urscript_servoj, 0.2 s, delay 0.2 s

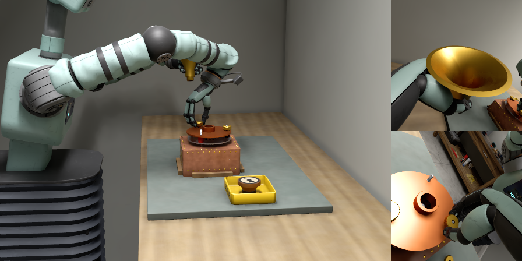R joints 123 29 -110 66 -91 137 -29, 493 -75 982, 0 0 -100, -89 -46 0, 18, tips 12 23 104, 20 55 105, 5 54 106. L joints 17 74 14 106 140 -57 51, 498 304 1078, 0 -95 -31, -100 0 0, 28, tips 13 -19 104, 20 -58 106, 5 -60 105. Torso joints 186. Base. Camera 349 -1661 1363, 8 97 -25, 100 -9 -1
servoj([2.1520, 0.5131, -1.9133, 1.1512, -1.5931, 2.3937, -0.5044]) # right
rq_move(197) # right
set_thumb([0.012, 0.023, 0.104]) # right
set_index([0.020, 0.055, 0.105]) # right
set_middle([0.005, 0.054, 0.106]) # right
servoj([0.2963, 1.3001, 0.2416, 1.8555, 2.4396, -0.9950, 0.8892]) # left
rq_move(168) # left
set_thumb([0.013, -0.019, 0.104]) # left
set_index([0.020, -0.058, 0.106]) # left
set_middle([0.005, -0.060, 0.105]) # left
set_torso([0.186])
set_base([0.000, 0.000, 0.0000])

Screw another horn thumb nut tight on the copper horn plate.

servoj([1.9278, 0.7617, -1.5898, 1.2699, -1.2884, 1.9821, 0.6334]) # right
rq_move(246) # right
set_thumb([0.014, 0.038, 0.100]) # right
set_index([0.019, 0.047, 0.103]) # right
set_middle([0.005, 0.044, 0.102]) # right
servoj([0.2962, 1.3003, 0.2421, 1.8547, 2.4413, -0.9965, 0.8892]) # left
rq_move(214) # left
set_thumb([0.014, -0.031, 0.101]) # left
set_index([0.019, -0.052, 0.104]) # left
set_middle([0.006, -0.053, 0.103]) # left
set_base([0.000, 0.000, 0.0001])
